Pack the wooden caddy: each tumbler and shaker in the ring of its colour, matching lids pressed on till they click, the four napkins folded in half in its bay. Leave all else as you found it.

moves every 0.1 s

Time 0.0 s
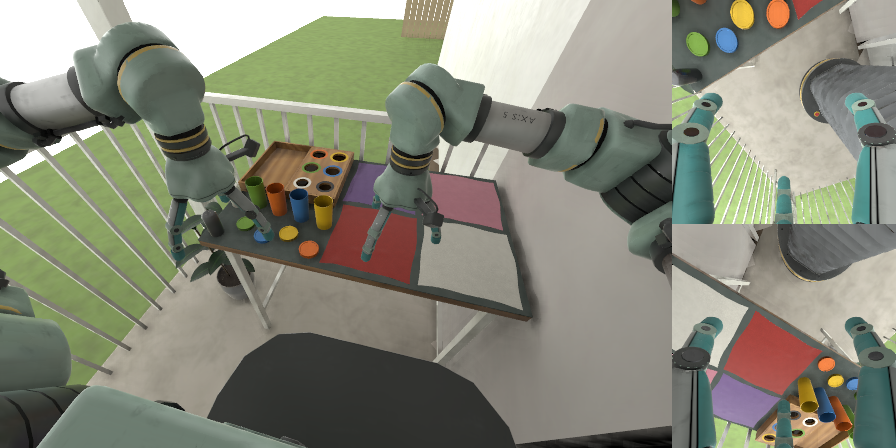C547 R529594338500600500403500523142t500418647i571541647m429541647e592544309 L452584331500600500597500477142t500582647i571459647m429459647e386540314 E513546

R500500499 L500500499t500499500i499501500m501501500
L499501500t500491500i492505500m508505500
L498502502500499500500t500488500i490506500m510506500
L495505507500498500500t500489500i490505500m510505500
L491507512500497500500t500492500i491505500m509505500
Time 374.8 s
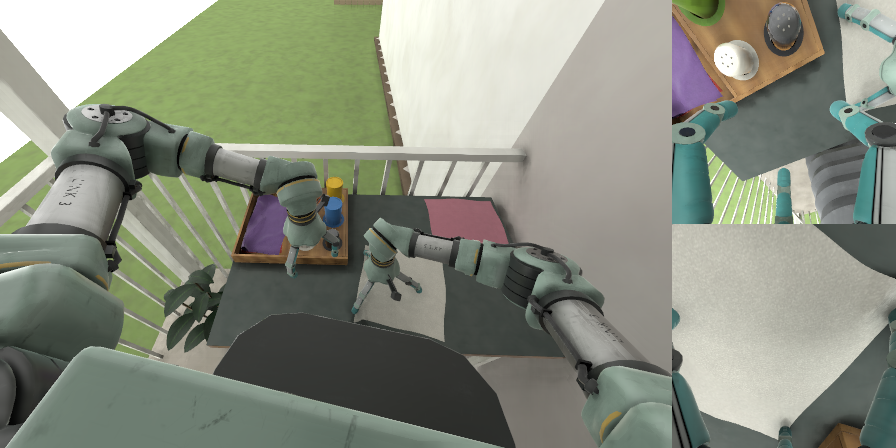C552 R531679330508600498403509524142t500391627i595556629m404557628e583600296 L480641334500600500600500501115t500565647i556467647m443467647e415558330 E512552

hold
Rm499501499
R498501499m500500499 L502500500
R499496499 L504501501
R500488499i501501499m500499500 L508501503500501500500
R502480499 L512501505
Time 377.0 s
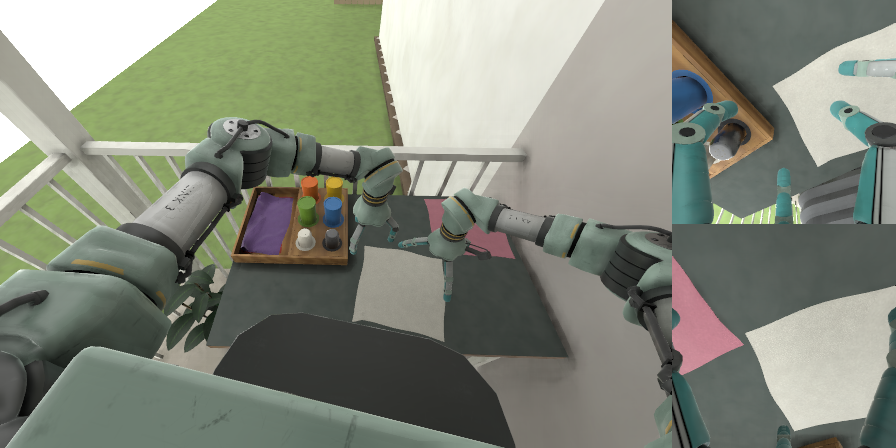C552 R571665341506600500412505452142t500391627i596555628m404555628e609580289 L520649354499600499599501484115t500565647i556467647m443467647e460566334 E512552

R519501515499481500500 L512528511501503502500
R516502515499482499500 L509526509502502502500
R511502512499485499500 L506522507501502501500
R508502510499487499500 L504518505501502501500
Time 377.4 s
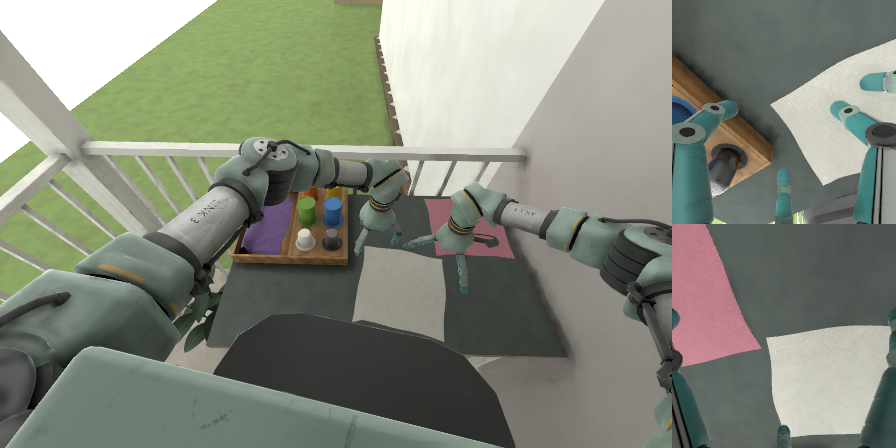C552 R578666346506600499427504432142t500391627i596555629m404555628e608579291 L525659359496600500598504481115t500565647i556467647m443467647e469573330 E512552

R504501507499491500500 L502513503
R503501504499494500500 L502508502
hold
R500500500 L500502500
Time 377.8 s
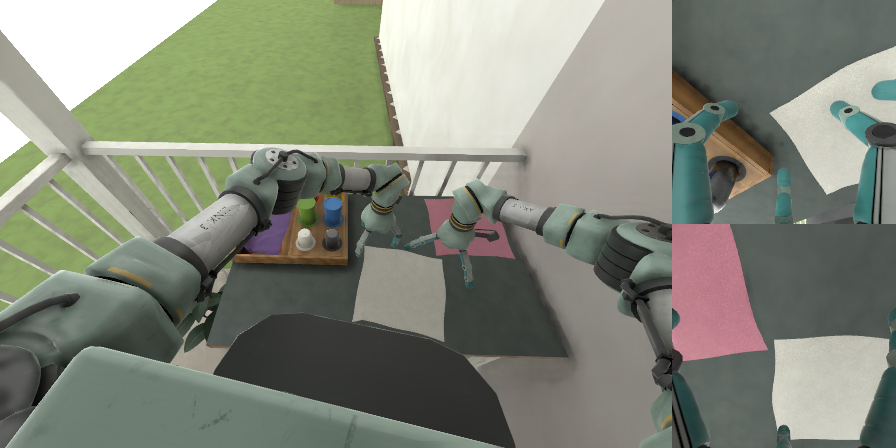C552 R580666348506600499433503426142t500391627i596555629m404555628e606579292 L526663360496600501598505479115t500565647i556467647m443467647e472576329 E512552

hold
hold
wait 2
Rt500504503i497498503m504498503
Rt500512511i489494510m511494510
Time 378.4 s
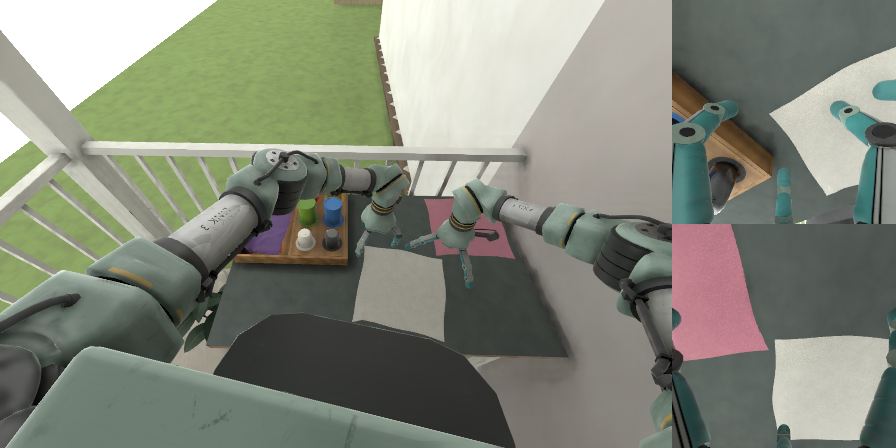C552 R580666349506600499433503426142t500393629i594554630m406554630e606579292 L526663360496600501598504479115t500565647i556467647m443467647e472576329 E512552

Rt500521516i481489515m519489515
Rt500523516i479488515m521488515
Ri484491510m516491510
hold
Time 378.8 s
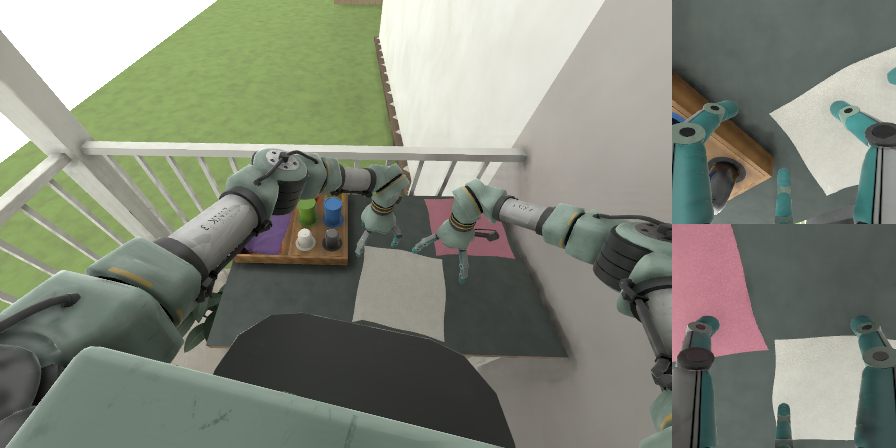C552 R580666349506600499433503426142t500415645i575543645m425543645e606579292 L526663360496600501598504479115t500565647i556467647m443467647e472576329 E512552

hold
hold
R499501499 L499501499
R499503500 L500503499
R498505500 L500507499
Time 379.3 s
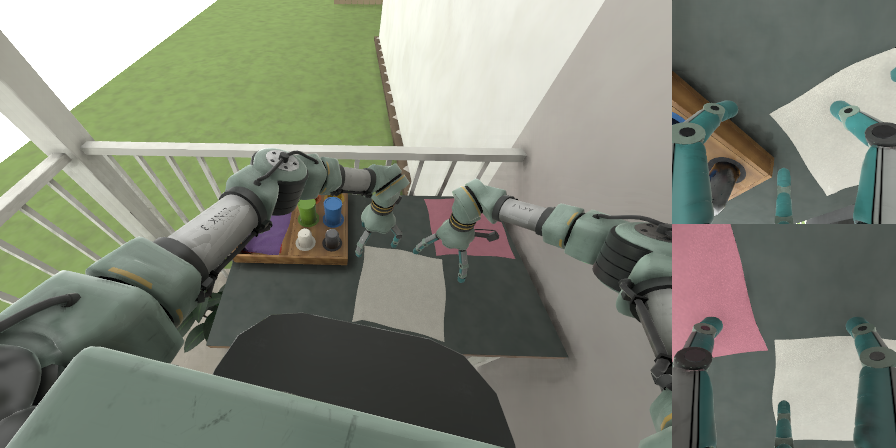C552 R580666349506600499433503426142t500418647i571541646m429541646e606579292 L526664360496600501598504480115t500565647i556467647m443467647e472576329 E512552

R498508500 L501511499
R497510500 L501515500
R497512500 L501518500
R497512501 L501518500
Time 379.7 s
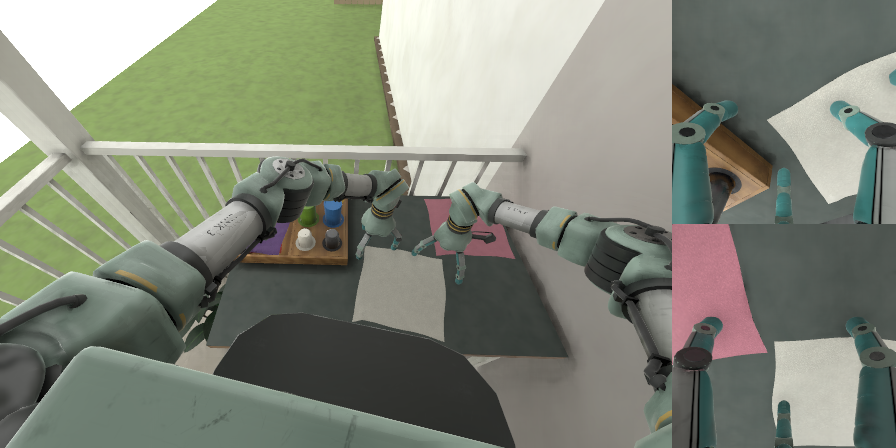C552 R579670349506600498433503426142t500418647i571541646m429541646e604581293 L527668360496600501598504479115t500565647i556467647m443467647e475580327 E512552

R497511501 L501515500
R498508500 L501511499
R499505499 L500507500
R499502499
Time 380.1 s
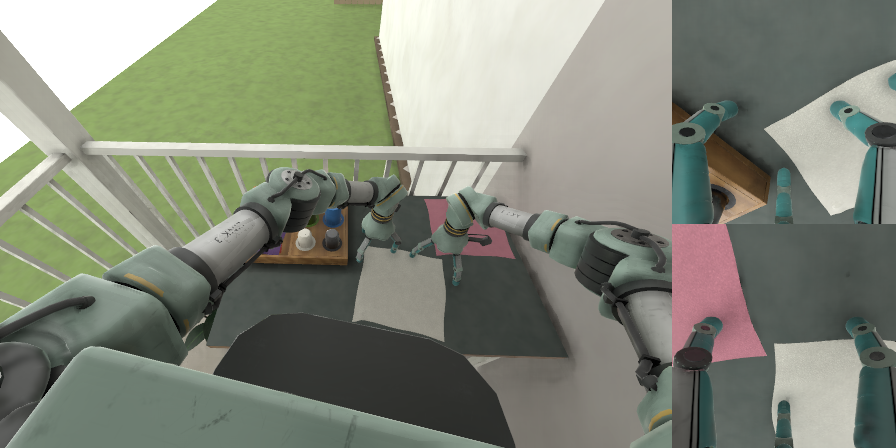C552 R578673349506600498433503426142t500418647i571541646m429541646e602583293 L527672361496600501598504479115t500565647i556467647m443467647e477583325 E512552

hold
hold
L499500499
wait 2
R500501499 L499501499
R500502499 L499502499
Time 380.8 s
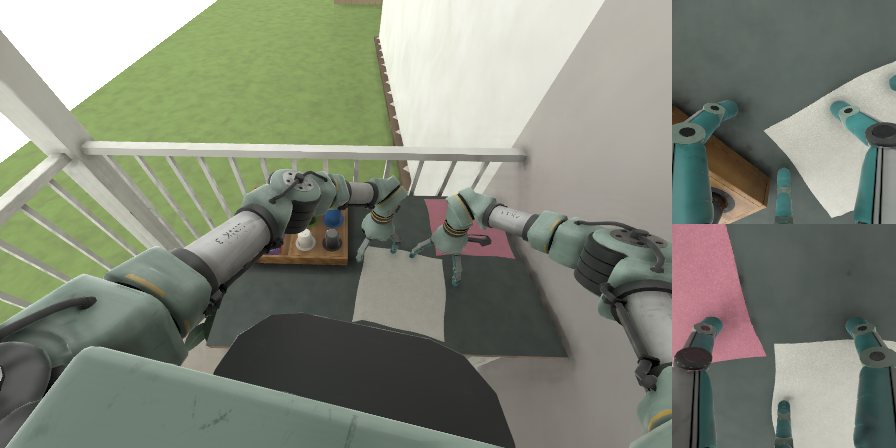C552 R578673349506600499433503426142t500418647i571541646m429541646e602583293 L527673361496600501598504479115t500565647i556467647m443467647e477583324 E512552

R500503499 L499503499
R499503499 L499503499
R499503499 L499503499
R499504499 L499503499
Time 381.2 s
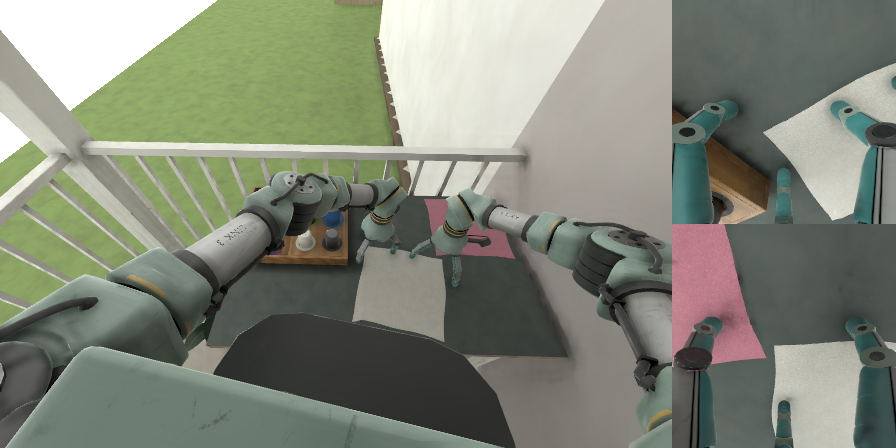C552 R579674349506600499433503426142t500418647i571541646m429541646e602584293 L527674361496600501598504479115t500565647i556467647m443467647e478584324 E512552

L499503499
hold
L499503499
hold
hold
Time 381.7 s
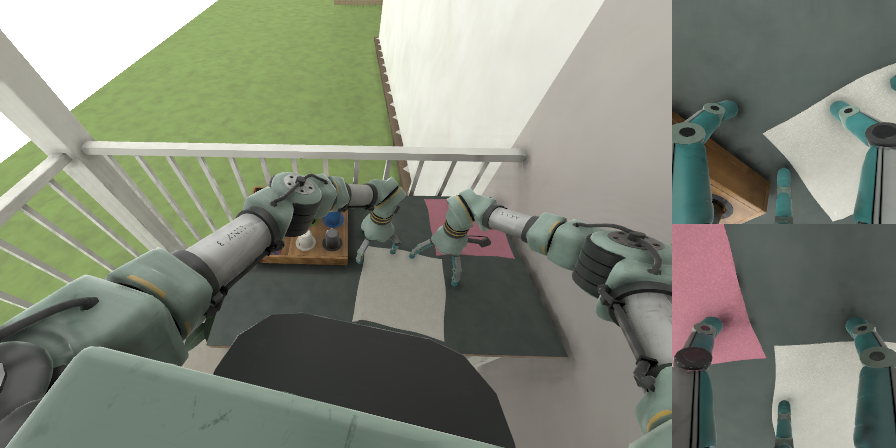C552 R579674350505600499433503426142t500418647i571541646m429541646e602584293 L527675361497600501598503479115t500565647i556467647m443467647e478585324 E512552

Lt500501500
Rm500499501 L500502498
L501502498
R500503499 L502503498
L503503498t500502500
R499503499500500498500 L503503498
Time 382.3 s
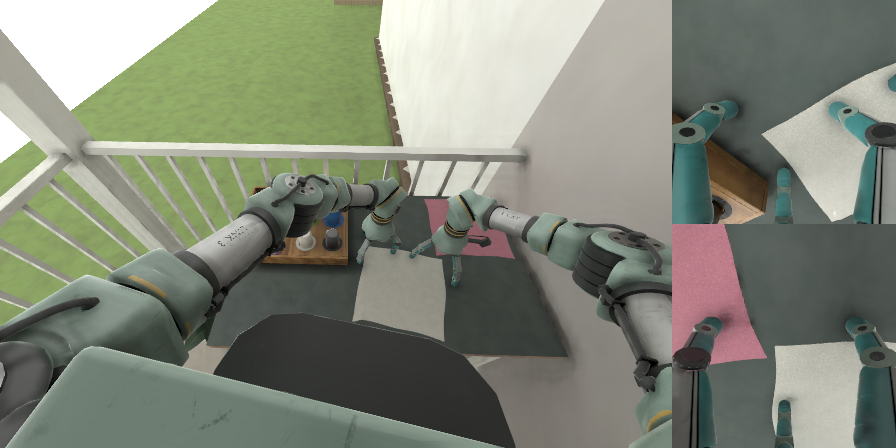C552 R579674350505600499433503426142t500418647i571541646m429542647e602585293 L528674361497600501598503479113t500563647i556467647m443467647e479585324 E512552

Rm500498500 L504502498t500504500
L504503497t500505500
R500504499 L504503497t500506500
Rm499498500 L504503497t500507499
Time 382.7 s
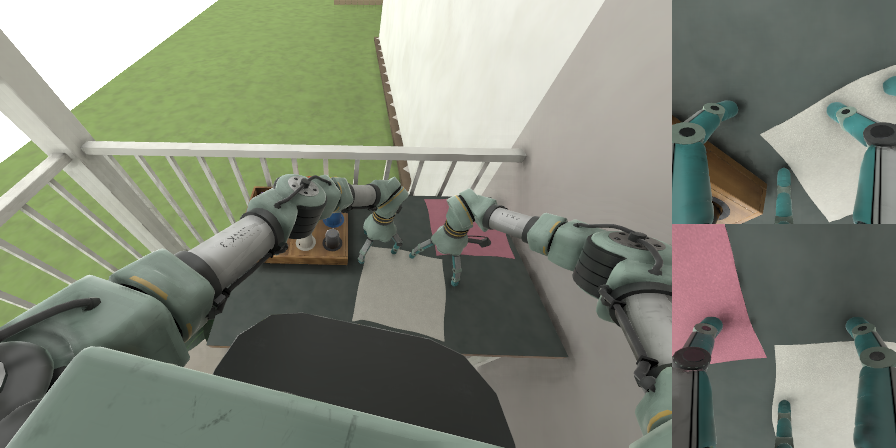C552 R579674350505600500433503426142t500418647i571541646m429542647e603585293 L529674361497600501598503479112t500562647i556467647m443467647e480585323 E512552

R500503498m499498500 L505503496t500508499
L505503496t500508499
L505502496t500508499
R499503499m500498500 L504503496
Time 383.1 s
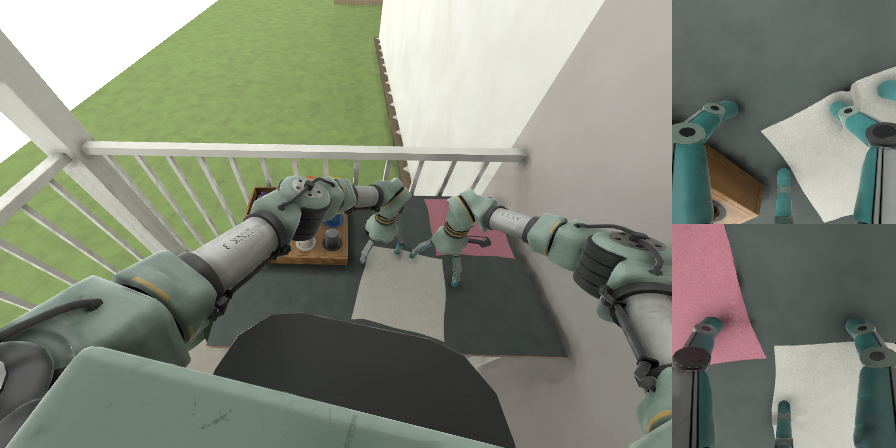C552 R579674350505600500433503426142t500418647i571541646m429541646e603584293 L531675361497600501598503479115t500566647i556467647m443467647e482585322 E512552

L504503497
L504503497
R500503499 L504502496
Rm500498501 L504502496t500504500
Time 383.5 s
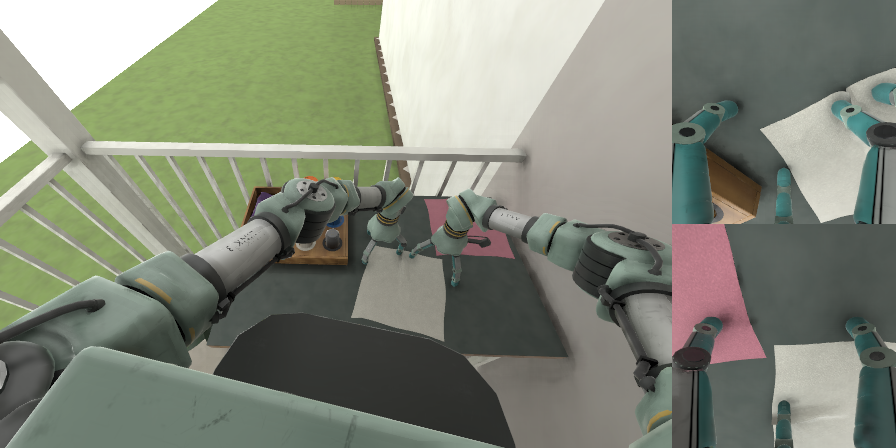C552 R579674350505600500433503426142t500418647i571541646m429541646e603585293 L532675361497600501598503479116t500567646i556467647m443467647e484586321 E512552

R500504499 L504503496
hold
R500503499m500497501 L503503497
hold
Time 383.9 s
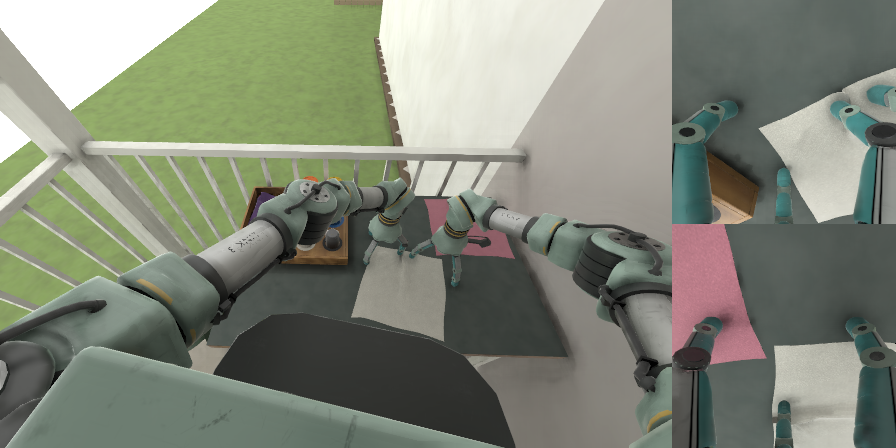C552 R579674350505600500433503426142t500418647i571541646m429541646e603585293 L533674360497600501598503479115t500565647i556467647m443467647e485586321 E512552

L502502497t500505499
hold
hold
hold
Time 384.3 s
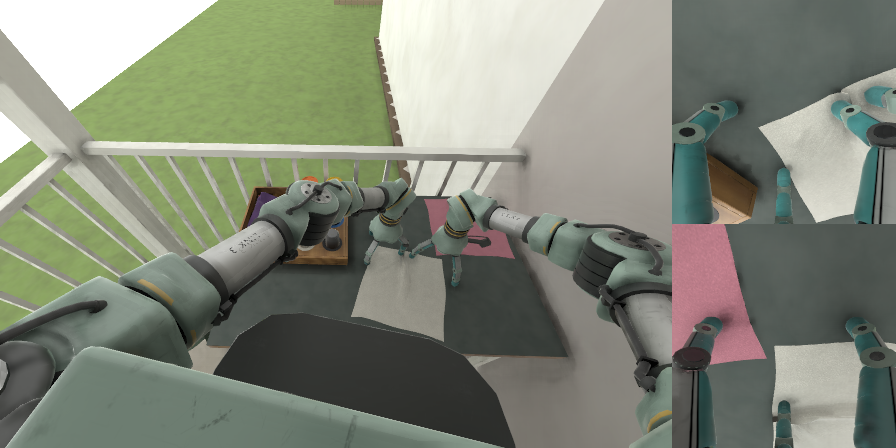C552 R579674350505600500433503426142t500418647i571541646m429541646e603585293 L533675360497600501598504480115t500566646i556467647m443467647e485586320 E512552

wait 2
R499501499t500501500i499499500m501496501 L500500497
R499497499 L500496497t500503500
R499491498 L500490498
R499485496 L499484497t500499500
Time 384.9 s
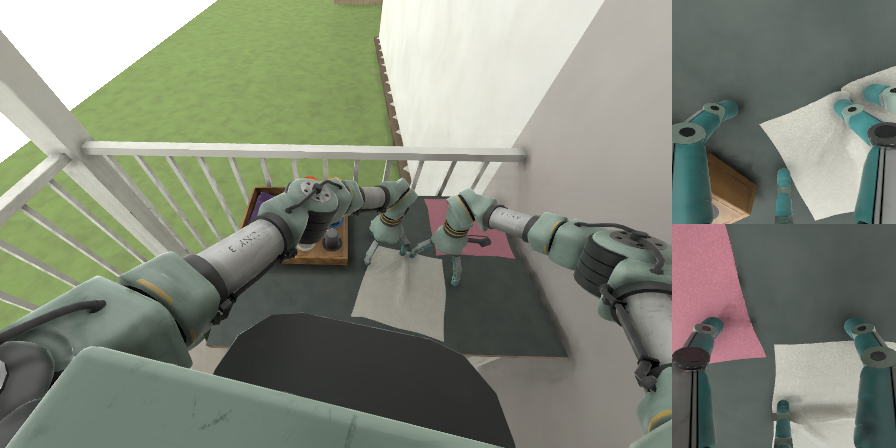C552 R578673349505600499433503426142t500419647i570540646m429539647e603584293 L534673359496600501598504479117t500569646i556467647m443467647e485585321 E512552

R497485487m501500500 L495484488t500497500
R494489476m500502500 L491488477500501501500
R492495467 L488494468
R492497463 L486497464
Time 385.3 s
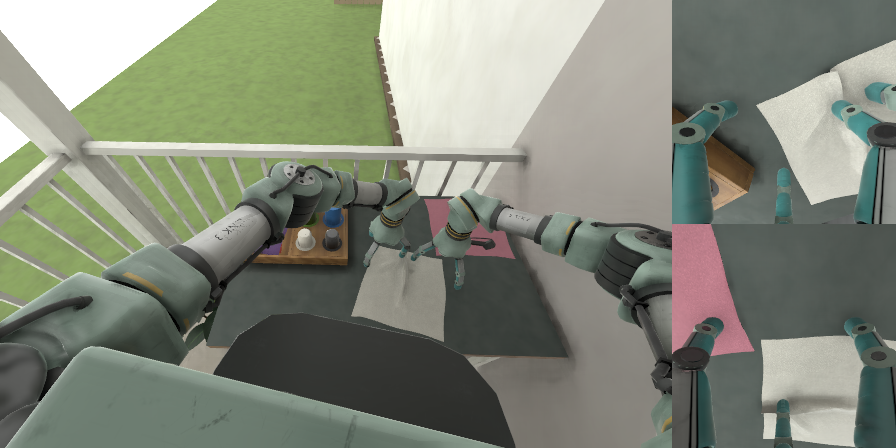C552 R577670344506600499433504426142t500419647i570540646m429539647e608581290 L532669355495600501598505479116t500567646i556467647m443467647e477580326 E512552

R492499461500501500500m500501500 L486499463500501500500
R491500460 L486499462
R491500460499501500500 L486500462
R491500460 L486500462
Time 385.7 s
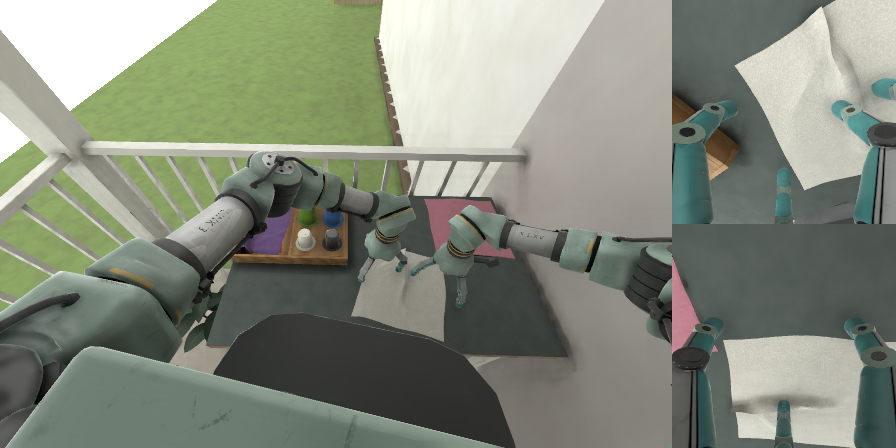C552 R575669331507600500432504427142t500419647i570540646m429540647e614581284 L528669342495600502597505478116t500566646i556467647m443467647e468578329 E512552

R492500460 L486500462
R491500460 L487500462500501501500
R492499460500501500500 L486500462
R491499461 L486500462
